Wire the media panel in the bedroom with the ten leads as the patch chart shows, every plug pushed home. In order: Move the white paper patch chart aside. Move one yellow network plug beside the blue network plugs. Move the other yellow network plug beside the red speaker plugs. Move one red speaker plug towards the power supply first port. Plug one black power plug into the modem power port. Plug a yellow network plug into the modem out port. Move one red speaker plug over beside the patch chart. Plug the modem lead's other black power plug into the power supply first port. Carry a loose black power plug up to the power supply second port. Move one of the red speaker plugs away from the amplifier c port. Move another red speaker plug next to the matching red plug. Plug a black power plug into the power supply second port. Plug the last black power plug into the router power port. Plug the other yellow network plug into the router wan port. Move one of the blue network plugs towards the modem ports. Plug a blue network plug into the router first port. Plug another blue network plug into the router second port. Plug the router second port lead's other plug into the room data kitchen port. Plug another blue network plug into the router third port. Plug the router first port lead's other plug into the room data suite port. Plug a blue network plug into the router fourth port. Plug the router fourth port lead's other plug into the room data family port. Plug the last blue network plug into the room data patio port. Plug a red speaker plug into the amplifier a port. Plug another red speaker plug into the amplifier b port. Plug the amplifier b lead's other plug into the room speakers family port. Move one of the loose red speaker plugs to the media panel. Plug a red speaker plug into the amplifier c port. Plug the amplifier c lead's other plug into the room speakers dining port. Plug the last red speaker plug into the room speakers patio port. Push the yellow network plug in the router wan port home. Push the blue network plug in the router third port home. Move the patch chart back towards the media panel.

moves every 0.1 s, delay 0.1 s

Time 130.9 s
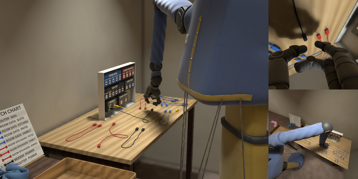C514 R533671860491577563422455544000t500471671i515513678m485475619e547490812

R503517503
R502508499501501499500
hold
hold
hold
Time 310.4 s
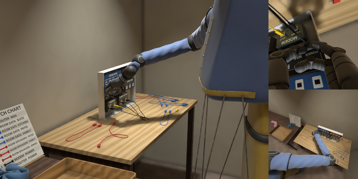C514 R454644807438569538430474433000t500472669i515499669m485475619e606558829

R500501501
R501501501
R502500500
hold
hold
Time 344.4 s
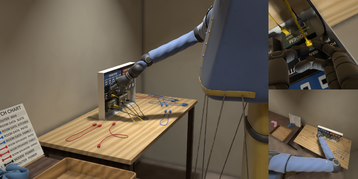C514 R460644820430567522438458433000t500478665i515505674m485475619e618543833

R492499505500500501500
R492500504
hold
R492499504
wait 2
R494499503
R496499502
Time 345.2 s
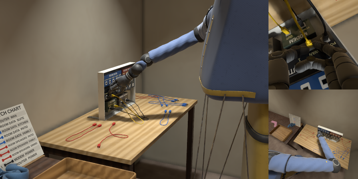C514 R460644820430568522438458433000t500478665i515506674m485475619e618543833

R498499502
R499499501
hold
hold
R500498500
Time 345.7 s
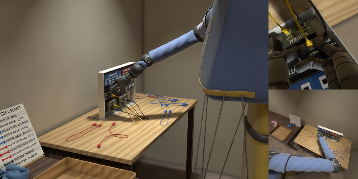C514 R460644820429567522439458433000t500479665i515506674m485475619e618542833

R502498499
R503499498
R504499497t500518490
Rt500518490
Rt500519490
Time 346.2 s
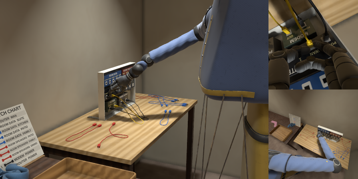C514 R461644820429567523439458433000t500481665i515508675m485475619e618541833

Ri500479489
Rt500519490
Rt500519490i500478488
hold
hold
R501499497
R500499497
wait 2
Rt500482505i500504501
Rt500475504i500507503
R500500498t500477503i500510504
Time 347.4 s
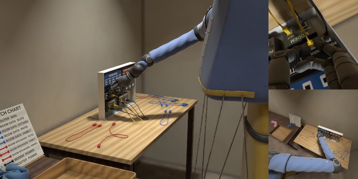C514 R461644820429567523439458433000t500481667i515509676m485475619e619541833

Rt500490501i500511505
Rt500506500i500512505
Rt500510500i500512505
Rt500509500i500512505
Ri500511504
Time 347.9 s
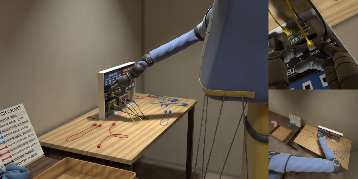C514 R461644820429567522439458433005t500466670i515512678m485475619e619540833

hold
Ri500510503
Ri500509502
Ri500508502
R500499499
R511498494i500507502
R526497487i500506502
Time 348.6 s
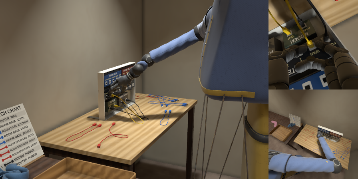C514 R462644820429567522439458433001t500471670i515515678m485475619e619540833

R542493480i500498500
R552487475t500501500i500495499
R556485474500501500500i500494499
R556487477500502500500
R557496489499508500500
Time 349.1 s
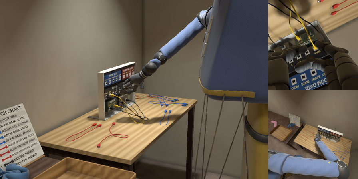C514 R488638808430567524438458434000t500471670i515513678m485475619e624511835

R558505503498514499500
R555514516497519498500
R551520525497522498500
R549523530497524499500
R549523530497524499500
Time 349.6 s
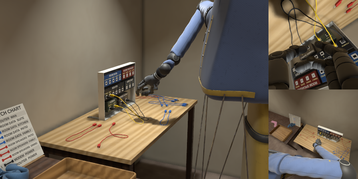C514 R516644817442570541419456461000t500471670i515513678m485475619e624500834

R550523530497525499500
R550523530497525499500
R549523530497525499500
R549523531497524499500
R549523532497524499500
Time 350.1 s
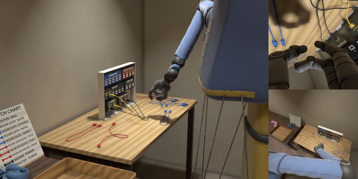C514 R540655832461573556411455497000t500471670i515512678m485475619e624499834

R549523531496525499500
R548526530496525500500
R544529528497523500500
R532532520498516499500
R519533512499510499500
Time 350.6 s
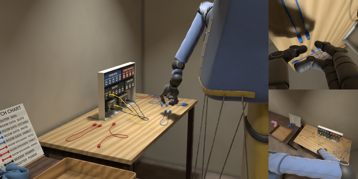C514 R565670849486577562418456537000t500471670i515512678m485475619e626505835

R509527505
R504519501500503500500
R501510499
hold
hold
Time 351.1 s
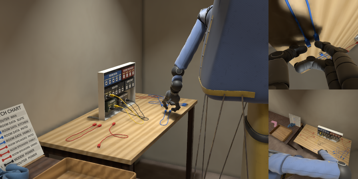C514 R567679850489578562420456541000t500471670i515512678m485475619e626514835

hold
R501500499
hold
R503501499
R506503498501500499500
R507505498
R505507498
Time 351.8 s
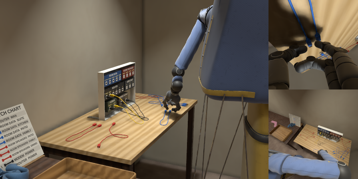C514 R569680850490577563420456541000t500471670i515512678m485475619e626515835

R504506498
R504504498
R505501498
R506500498
hold
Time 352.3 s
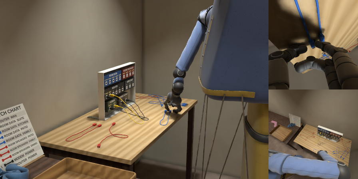C514 R571682850490577563420456541000t500471670i515513678m485475619e626516835

hold
R501502499
R500503499
R499503499
R499503500
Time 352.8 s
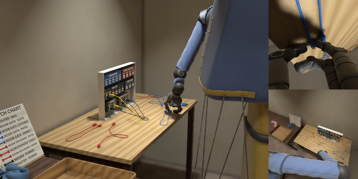C514 R571682850490577563420456541000t500471670i515513678m485475619e626516835

hold
Rt500502497
Rt500501496
Rt500499496
Rt500499500
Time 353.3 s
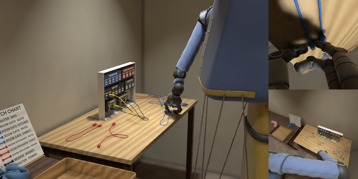C514 R571683850490577563420456541000t500474667i515513678m485475619e626517835

Rt500499503
R501500498500501500500
Rt500499503
Rt500500501
Rt500501498
Rt500502496
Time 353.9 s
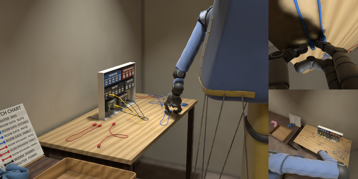C514 R571683850491577563420457542000t500473668i515513678m485475619e626518835

Rt500501496
Rt500499500
Rt500498503
R501500500t500498504
R501501501500500501500t500498503
Rt500499502
Rt500500499
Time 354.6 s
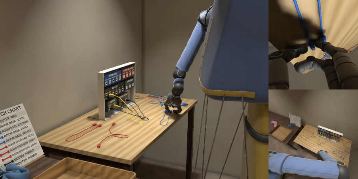C514 R571683850490577563421456542000t500474668i515513678m485475619e626517835

Rt500501497
Rt500500496
Rt500499496
Rt500499501
Rt500498504
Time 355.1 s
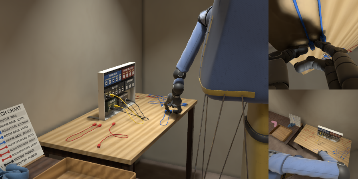C514 R571684850490577563421456542000t500474664i515513678m485475619e626517835

R501500499t500499505
hold
Rt500500502
Rt500500499
Rt500500497
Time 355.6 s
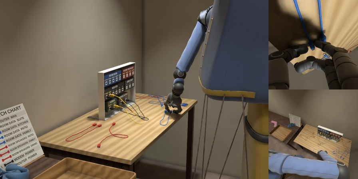C514 R571683850490577563421456542000t500474668i515513678m485475619e626517835

Rt500499496
R501501500501500499500t500498496
R501502500t500499496
Rt500499502
R501502500t500499505
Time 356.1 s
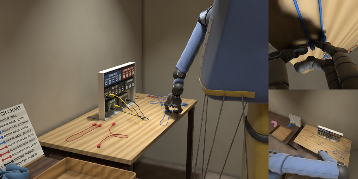C514 R571684851491577563420456542000t500474663i515513678m485475619e626518835

Rt500499506
Rt500500504
Rt500500503i500499500
R500502500i500498500
R500502499t500498501
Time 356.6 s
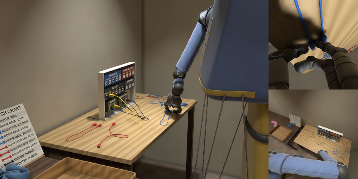C514 R571684851491577563420457542000t500476667i515513678m485475619e626518835

R500501499t500497499i500498500
Rt500496497i500498499
Rt500494496
Rt500497497
Rt500500501i500500499
Rt500505502i500484490
Rt500508503i500483490
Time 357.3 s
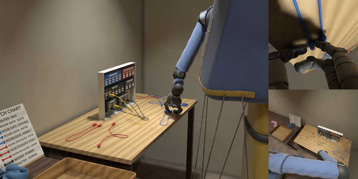C514 R571684851491577563420457542000t500472664i515512677m485475619e626518835

R500501499t500509502
Rt500506502
hold
Rt500502499
Rt500499497
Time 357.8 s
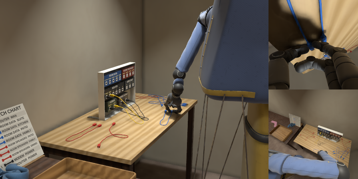C514 R571684850491577563420457542000t500477668i515505673m485475619e626518835

Rt500496496
Rt500494496i500490495
R501501498
hold
hold
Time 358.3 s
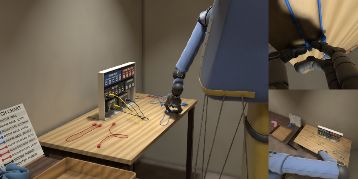C514 R570684851491577563420457542000t500471664i515501671m485475619e626518835

Rt500511505i500488490
Rt500514505i500486489
hold
Ri500483488
Ri499481487
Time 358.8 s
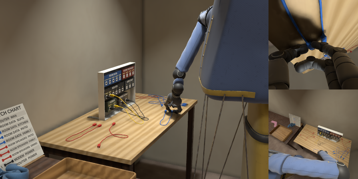C514 R571683850491577563420457542000t500476669i515503671m485475619e626518835

Rt500507499i499480487
Ri499480487
hold
hold
R499490500
R498475500500499501500
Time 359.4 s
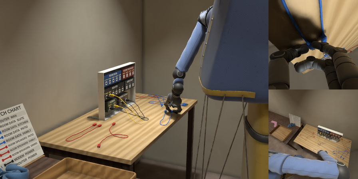C514 R571683850492577563420457542000t500476670i515504671m485475619e626518835

R494459497501497501500i500482488
R487451491501494500500t500510496i500483489
R474456485501488499500
R463466480501482499500i500484490
R456476477501478499500
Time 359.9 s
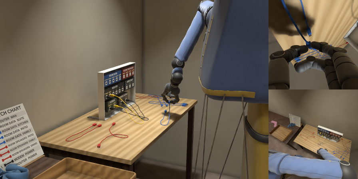C514 R563662846484577562415457531000t500474671i515502670m485475619e625500834

R454479476501477499500
R453480475501477499500
R453479475501477499500
R452479476501476499500
R452479476501476500500
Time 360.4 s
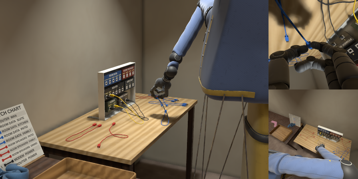C514 R538651834463577552408460494000t500474671i515502670m485475619e625494833

R452479475501476500500
R453480475502476500500
R452480476502476500500
R451480477501477501500
R450480481501479501500
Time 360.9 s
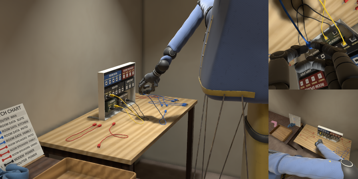C514 R509639820444576533421462452000t500474671i515502670m485475619e624493833

R449482488501481500500
R447485500500487500500
R447490511500493500500
R450500518
R456511520
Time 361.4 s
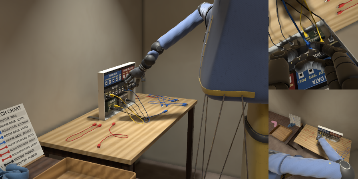C514 R482633821439576522432463436000t500474671i515502670m485475619e624511835

R469522515
R482528508
R492524502
R497516500
R500508500
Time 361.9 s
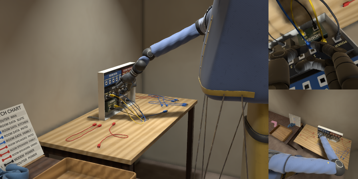C514 R472645826439576522432463437000t500474671i515502670m485475619e621532834

hold
hold
hold
R500499499503500500500
R499497500506500500500
R498496500507500500500
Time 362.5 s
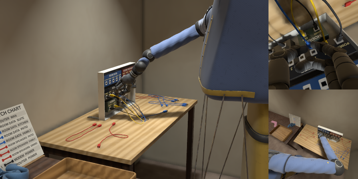C514 R471645826439575524432465436000t500474671i515502670m485475619e621533834

R498496501507501500500
R499498501506501500500
R500498500504501500500
R500499499
R500499499501500500500
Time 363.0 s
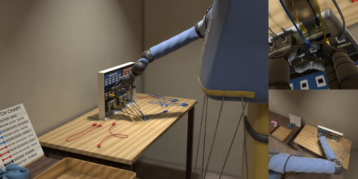C514 R470644827439573532431471433000t500474671i515502670m485475619e620536834

hold
R501500498
hold
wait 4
R500500499501501499500
R499500499502501498500
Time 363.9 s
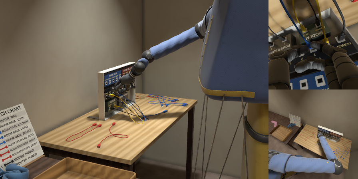C514 R470644827439573532431472433000t500474671i515502670m485475619e620537834

R498500499502501498500
R498499500
R498499500
R498500500
R498500501500500499500
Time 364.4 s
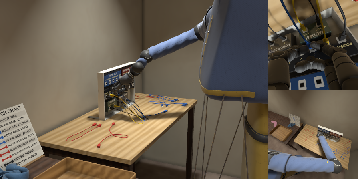C514 R469644827441573534430475433000t500476671i515499668m485475619e619540833

R498500500
hold
hold
R501499499
hold
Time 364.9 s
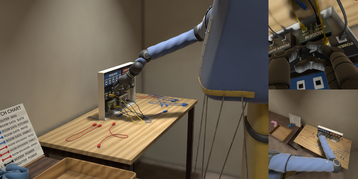C514 R468644828442574534430475433000t500480669i515491664m485475619e618541833

hold
hold
Rt500502499i500499499
Rt500491502i500517510
hold
Rt500492502i500515509
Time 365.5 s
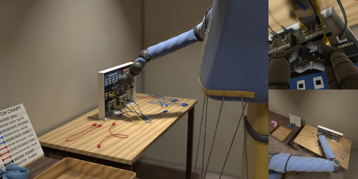C514 R468644828442574534430475433000t500477669i515499669m485475619e618541833

Ri500509507
Ri500506505
hold
Ri500505503
Ri500506503
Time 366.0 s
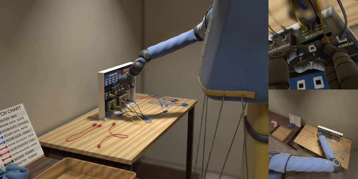C514 R468644828442574534430475433000t500471671i515511677m485475619e618541833

Ri500507503
hold
Ri500505502
Ri500503501
R502500497i500502499
R511500493i500501498
R522498488i500500497
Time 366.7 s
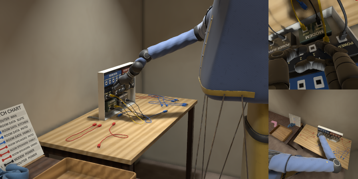C514 R469644828442574534430475433000t500471671i515514678m485475619e619540833

R534494483i500499498
R541489480i500499500
R545487478i500499501
R543486478i500499502
R537488481
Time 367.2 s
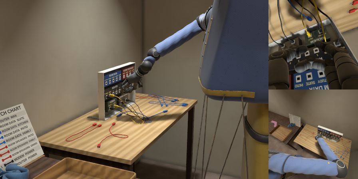C514 R488640818442574534430475433000t500471671i515513677m485475619e623515835

R529490485
R521493489
R514496493
R507498496
hold
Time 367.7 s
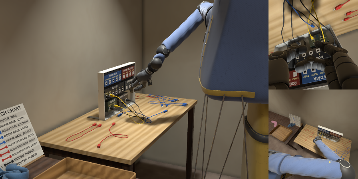C514 R499635813442574534430475433000t500471671i515512678m485475619e624503834

hold
hold
B500504500
B501514500
B502528500
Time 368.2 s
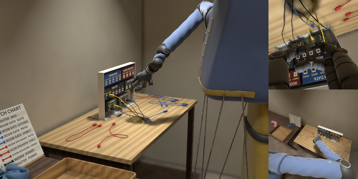C514 R500636812442574534430475433000t500471671i515512678m485475619e624502834

B503542500
B504553500
B505559500
B505560499
B504556499
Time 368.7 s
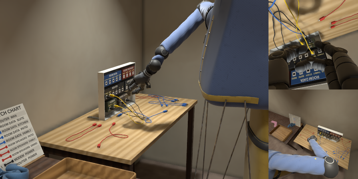C514 R494635783442574534430475433000t500471671i515512678m485475619e618502806

B503548500
B503537500
B502522500
hold
hold
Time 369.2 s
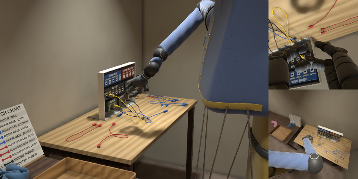C514 R491635768442574534429475433000t500471671i515512678m485475619e615502790

hold
hold
hold
hold
hold
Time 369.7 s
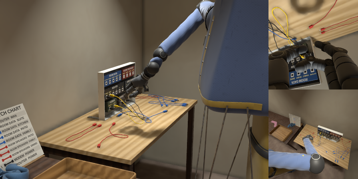C514 R491635768442574534430475433000t500471671i515512678m485475619e615502790

hold
hold
hold
R509503508499506500500
R518507519498513501500
